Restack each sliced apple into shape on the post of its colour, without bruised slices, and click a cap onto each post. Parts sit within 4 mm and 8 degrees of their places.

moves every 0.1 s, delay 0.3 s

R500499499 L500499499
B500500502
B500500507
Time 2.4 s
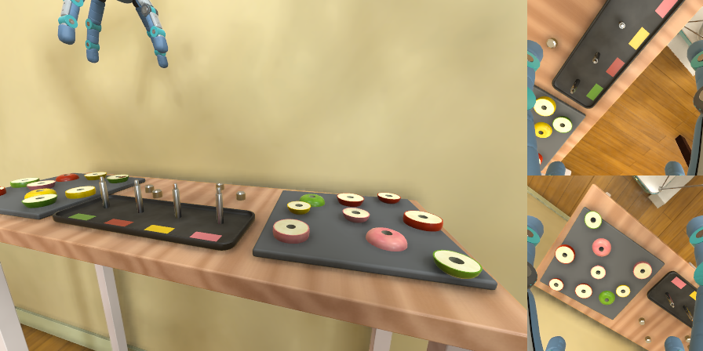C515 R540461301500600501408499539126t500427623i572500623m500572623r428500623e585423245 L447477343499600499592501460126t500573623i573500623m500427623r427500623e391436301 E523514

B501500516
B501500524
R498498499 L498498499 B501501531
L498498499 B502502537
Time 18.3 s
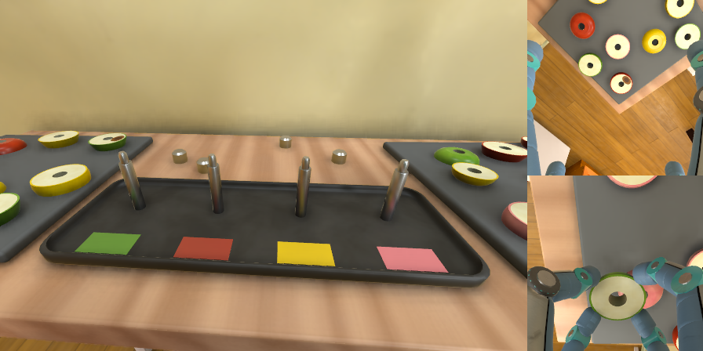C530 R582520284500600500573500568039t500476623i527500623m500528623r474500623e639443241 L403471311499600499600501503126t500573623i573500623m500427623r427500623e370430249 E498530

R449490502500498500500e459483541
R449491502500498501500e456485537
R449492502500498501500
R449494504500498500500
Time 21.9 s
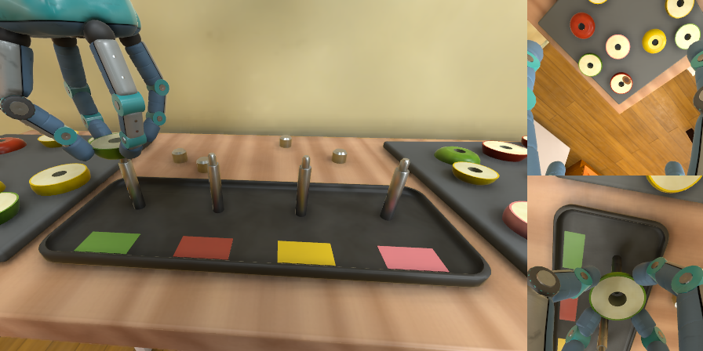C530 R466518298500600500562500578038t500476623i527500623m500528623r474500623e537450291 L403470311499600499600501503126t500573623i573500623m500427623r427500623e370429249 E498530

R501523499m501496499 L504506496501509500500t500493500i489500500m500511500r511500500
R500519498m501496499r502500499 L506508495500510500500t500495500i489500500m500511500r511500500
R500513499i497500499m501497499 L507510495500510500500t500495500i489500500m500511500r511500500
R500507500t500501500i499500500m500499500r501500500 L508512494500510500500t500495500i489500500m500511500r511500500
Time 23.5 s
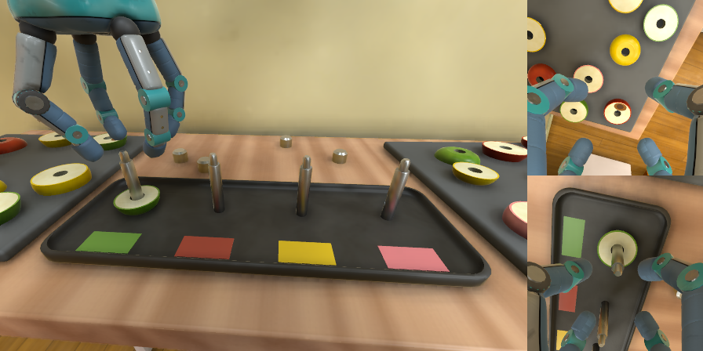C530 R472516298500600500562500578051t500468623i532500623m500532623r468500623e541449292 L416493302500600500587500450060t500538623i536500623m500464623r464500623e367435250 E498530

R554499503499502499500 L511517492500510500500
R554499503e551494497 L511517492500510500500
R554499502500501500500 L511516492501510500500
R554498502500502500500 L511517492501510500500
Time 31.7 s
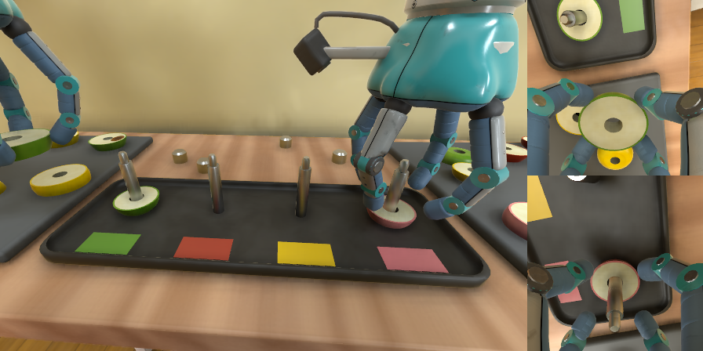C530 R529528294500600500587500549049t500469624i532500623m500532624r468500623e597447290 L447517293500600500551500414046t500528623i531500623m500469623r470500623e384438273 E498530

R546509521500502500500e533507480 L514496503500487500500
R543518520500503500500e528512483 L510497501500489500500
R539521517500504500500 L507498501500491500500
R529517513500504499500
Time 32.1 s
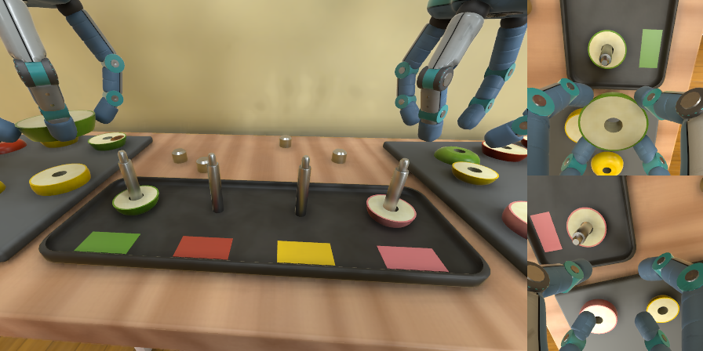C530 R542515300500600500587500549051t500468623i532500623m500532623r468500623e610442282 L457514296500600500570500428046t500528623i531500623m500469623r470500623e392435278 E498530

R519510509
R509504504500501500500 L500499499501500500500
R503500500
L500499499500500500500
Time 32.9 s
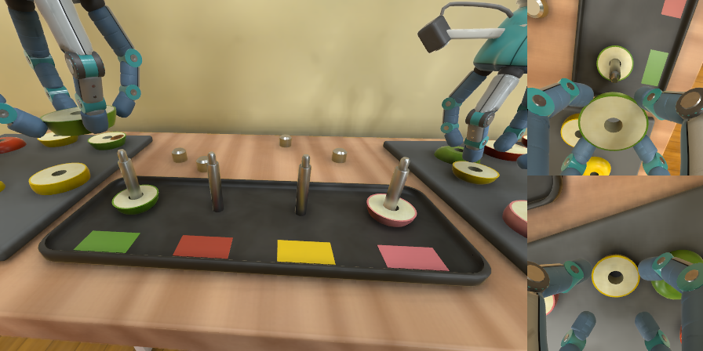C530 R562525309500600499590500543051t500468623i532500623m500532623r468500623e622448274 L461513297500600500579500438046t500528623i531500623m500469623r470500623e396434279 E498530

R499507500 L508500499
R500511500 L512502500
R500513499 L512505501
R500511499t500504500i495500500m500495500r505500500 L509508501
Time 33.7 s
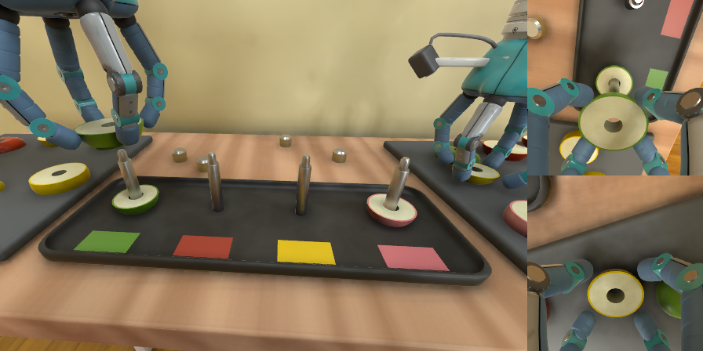C530 R561531309500600499590500543047t500470623i530500623m500530623r470500623e621451276 L466516297500600500579500438046t500528623i531500623m500469623r470500623e401435282 E498530

Rt500504500i499500500r503500500 L500520499e505508506
R500496499t500502499i496500498m500497499r504500498 L500521499
R500492499i494500498m500496498r505500498 L500519499
R497486499 L499514499t500498500i498500500m500502500r502500500
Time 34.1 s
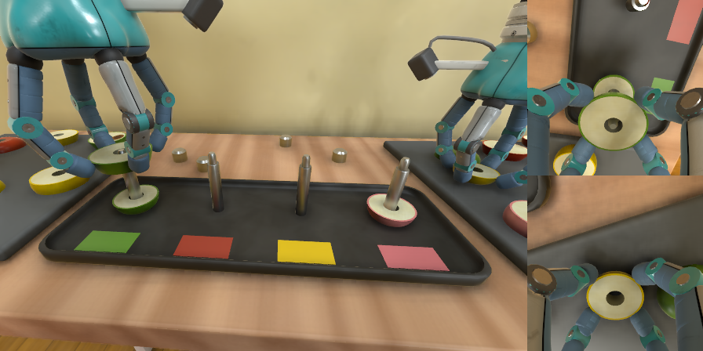C530 R561531309500600500590500543039t500474623i526500624m500526623r474500624e621451276 L466523297500600500579500438046t500528623i531500623m500469623r470500623e402439285 E498530

R493479498m500497499r504500499 L500506499t500501500i499500500m500501500r501500500
R486476495i495500499 L500501499t500502500i501500500m500499500r498500500
R477477492500499500500 Lt500503500i503500500m500497500r497500500
R469479490500497500500e480487512 L500495499t500504500i504500500m500496500r496500500
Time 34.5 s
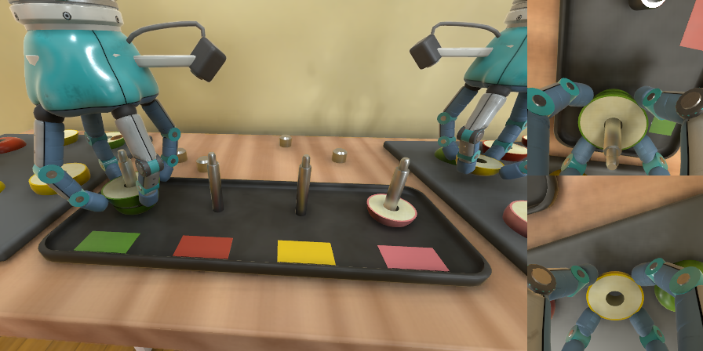C530 R560527309500600499590500544039t500473623i526500623m500526623r474500623e621450276 L466531297500600500579500438047t500529623i531500623m500468623r470500624e404442287 E498530

R466481490500496500500 L500486499t500506500i506500500m500495500r494500500
R466484489500496500500 L498473500i503500500m500497500
R465487489500496500500 L495461501
R464490488500496500500 L482463503
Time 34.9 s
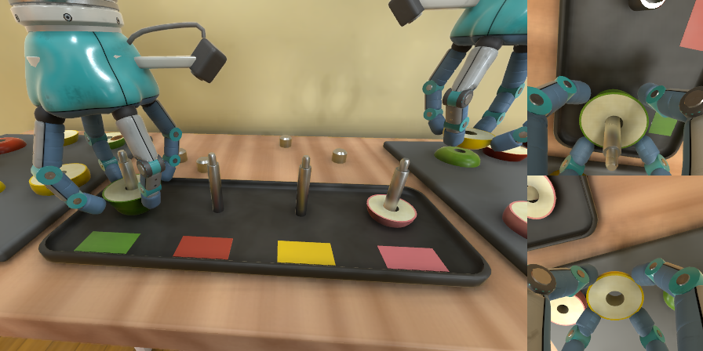C530 R550518305500600500589500546039t500473623i526500624m500526623r474500623e616445279 L466530297500600500579500438054t500533623i534500623m500466623r467500624e404443287 E498530

R463493488500496500500 L464476508500502500500
R462496489500497500500 L452491511500503500500e461499475
R462497489500497500500 L447502512500504500500
R466497489501496501500e467494509 L447507512500505500500r501500500
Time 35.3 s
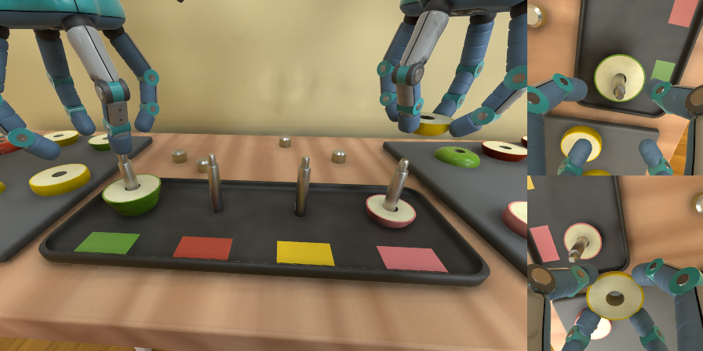C530 R534514301500600500586500552039t500473623i526500624m500526623r474500623e604442285 L460516298500600500578500438060t500537623i536500623m500463623r463500624e398436282 E498530

R471497490501495501500e471494506 L447510511500505501500
R478498492500496500500e478498505 L448511511501505501500
R484498495500497500500e484501504 L448511512501505500500
R491498497 L449511511500505500500
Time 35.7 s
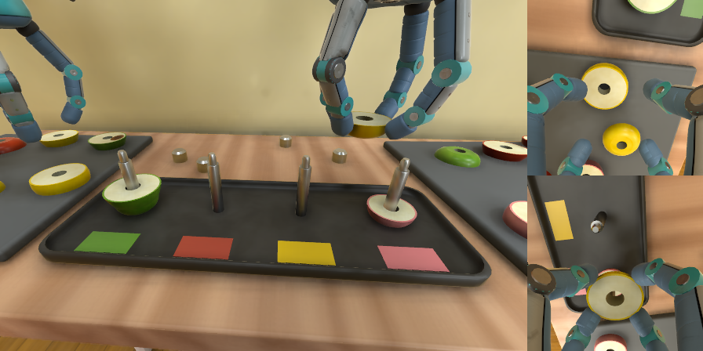C530 R520513297500600500583500556039t500473623i526500624m500526623r474500623e590440291 L441517303501600500575499434060t500537623i536500623m500463623r463500624e381438271 E498530

L452510510500505501500
R500499499 L460508509500504501500
L472505506500504500500
R500499499 L484502503
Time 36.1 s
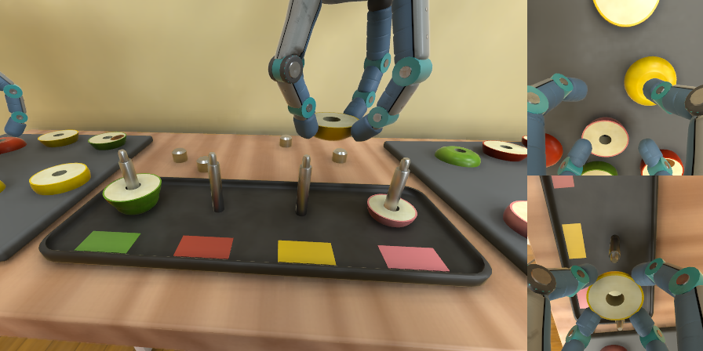C530 R512512295500600500580500559039t500473623i526500624m500526623r474500623e582440293 L415523309501600500569499428060t500537623i536500623m500463623r463500624e370444261 E498530

L494500501501501501500
L499499500
hold
hold
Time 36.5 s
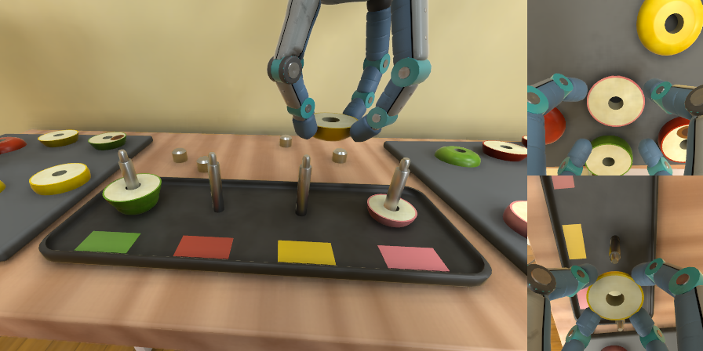C530 R512512295500600500580500559039t500473623i526500624m500526623r474500623e582440293 L404525311501600500566499424060t500537623i536500623m500463623r463500624e366447256 E498530

R496500500 L501504498
R493501500 L502510498e502501504
R491503501 L501514499e502502505
R492506501 L500513499t500495500i496500500m500505500r505500500
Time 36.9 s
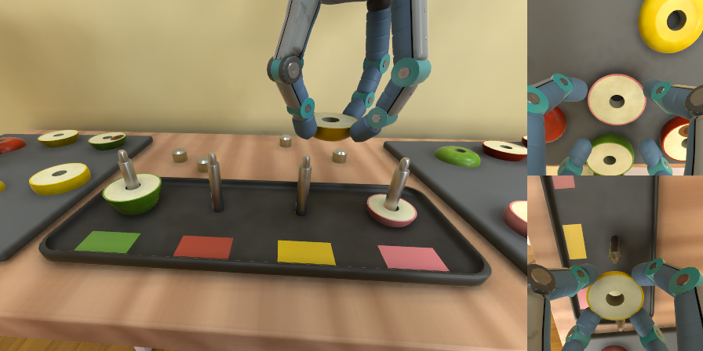C530 R512512295500600500580500559039t500473623i526500624m500526623r474500623e582440293 L404526311500600500565500424060t500537623i536500623m500463623r463500624e366447256 E498530

R495508500 L500509499i495500500m500506500r506500500
R499510499 L500504499t500494500i495500500r506500500
R500511499 Lt500494500i495500500m500506500r506500500
R500512498 Lt500494500i495500500m500506500r506500500
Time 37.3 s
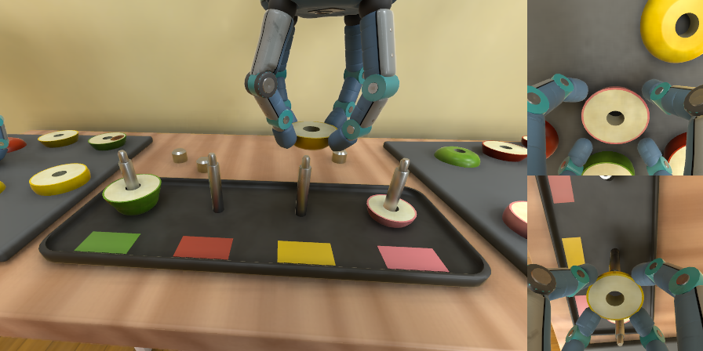C530 R508515295500600500580500559039t500473623i526500624m500526623r474500623e578441294 L404532311500600500565500424056t500534623i535500623m500465623r465500624e366448258 E498530

R500515499 Lt500498499i498500499m500503499r503500499
R500518499 L500498499t500497498i495500498m500505498r505500498
R501521499 L500494499
R500522499 L501488499t500497499i496500499
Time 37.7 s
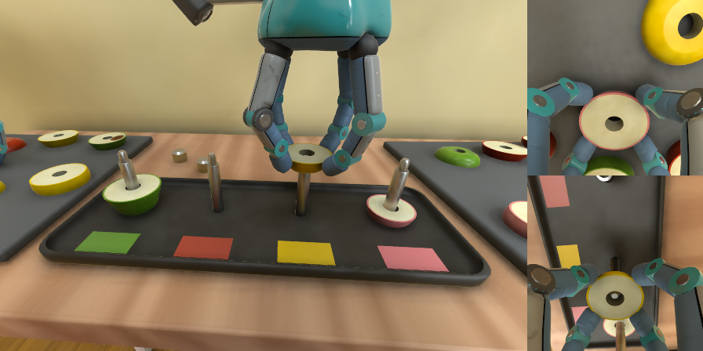C530 R508521295500600500580500559039t500473623i526500624m500526623r474500623e577444295 L405533311500600500565500424047t500530624i531500624m500469624r470500624e366448258 E498530

R500518499 L507482498
R500512499i496499498m500498499r503499499 L514478497
R500507499t500501500i499500500m500499500r501500500 L526480496
Rt500499500i501500500m500501500r499500500 L535485494500501500500
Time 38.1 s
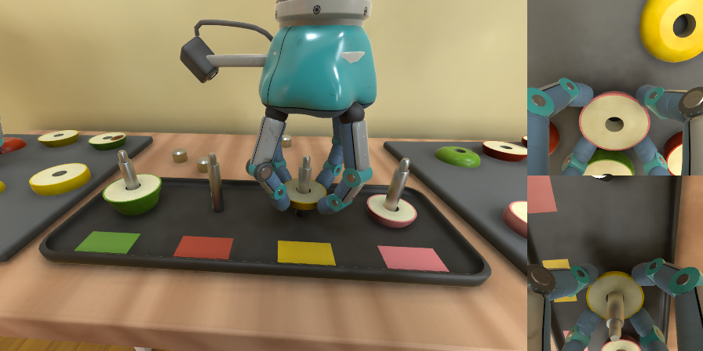C530 R508530295500600500580500559039t500473623i526500624m500526623r474500623e576449297 L405530311500600500565500424047t500530623i531500623m500470623r470500623e366448258 E498530

R501500500t500498500i502500500m500502500r498500500 L540489494499502500500e515491517
R501498499t500496500i503500500m500504500r496500500 L540490493499502499500e518489518
R500491499t500496500i504500500m500504500r496500500 L540489493500502499500e518492518
R500481499i505500500m500504500r496500500 L540489493500502500500e520493519
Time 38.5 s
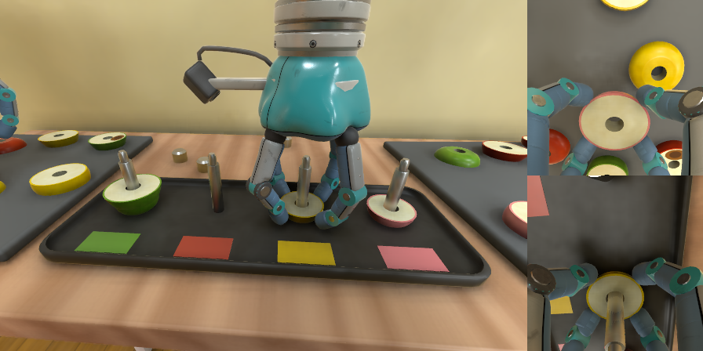C530 R508533295500600500580500559041t500473623i527500624m500527623r473500623e575452298 L417522309500600500565500424047t500530623i531500623m500470623r471500623e369445260 E498530

R501469500 L540490493500502500500
R504460501 L541490493
R517462506 L541490493500502499500
R532471511e534485488 L540491493
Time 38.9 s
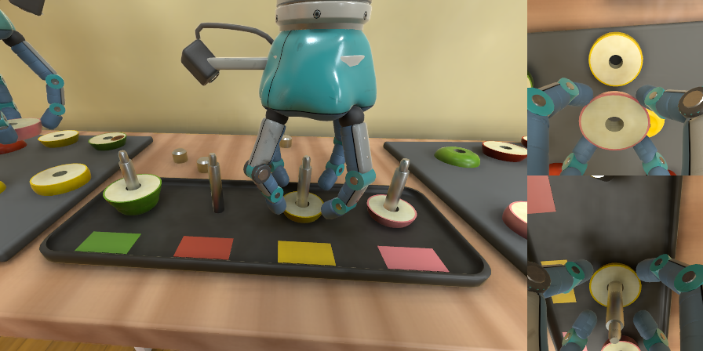C530 R508530295500600500581500559048t500469623i530500624m500530623r470500623e576450297 L433519307500600500563500422047t500530623i531500623m500470623r471500623e377441268 E498530

R543484516e542491486 L541493494500502500500
R548495517499499500500i499500500 L541495494500502500500
R549500517499498500500 L541497493500502500500e533494516
R549501518 L541498493500502500500
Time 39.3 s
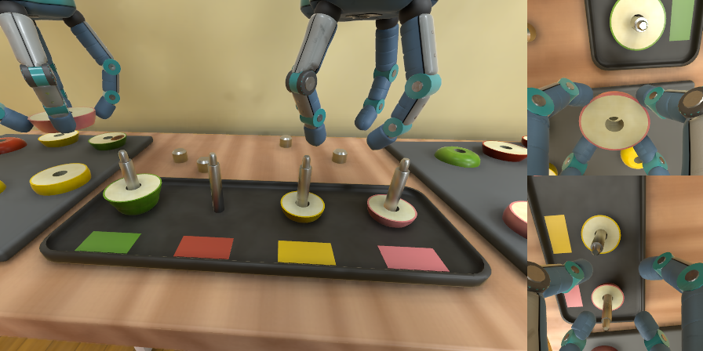C530 R518514299500600500580500559050t500468623i533500624m500532623r468500623e586442293 L452515304500600500560500420047t500530623i531500623m500470623r471500623e388438277 E498530

R549503518500499500500 L541498493500502500500
R548505518500499500500 L540498493500502499500
R548507518501498499500 L540498493500502499500
R548507517 L541498493500502499500
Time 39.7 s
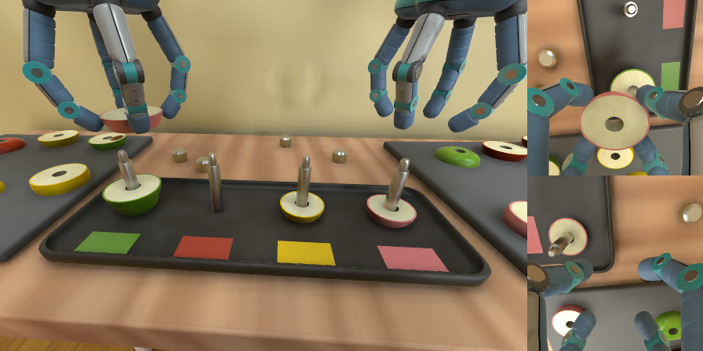C530 R540514307499600499579501561050t500468623i532500624m500532623r468500623e605443285 L470514302500600500558500418047t500530623i531500623m500470623r471500623e403436284 E498530

R548506517500499500500e523505481 L541498493500502500500e539499506
R548506518500499500500e520504482 L540498493500502500500
R548506518500498500500e518505483 L540498493500502500500
R548507518 L541498493500502500500
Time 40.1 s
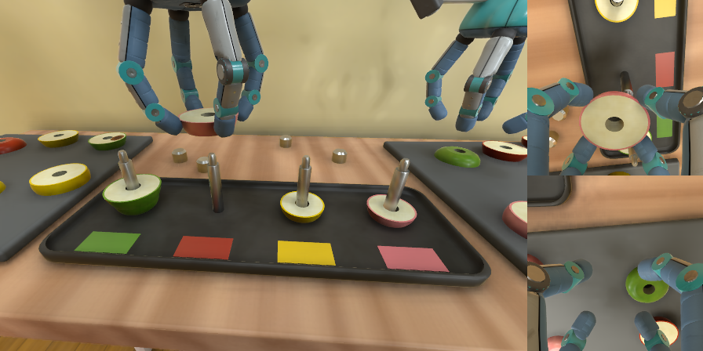C530 R561518315500600500578500563050t500468623i532500624m500532623r468500623e619447277 L488514299500600500555499417047t500530623i531500623m500470623r471500623e419437289 E498530

R548507518500499500500 L541498493501502500500
R547506518501499500500 L540498494501502499500
R545505517501498500500 L535498494500502499500
R541505515 L529498495500502500500
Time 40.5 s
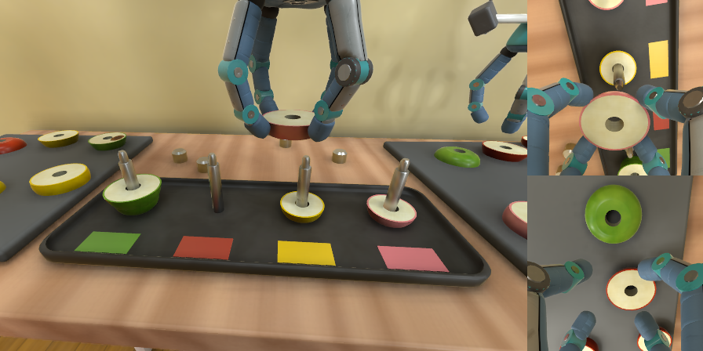C530 R583521323500600499577501564050t500468623i532500624m500532623r468500623e627449269 L506514296500600500553500415047t500530623i531500623m500470623r471500623e436437290 E498530

R531504511500499499500 L521498496
R520502507500499499500 L514499497500501500500
R509500503 L506499498
L502498499
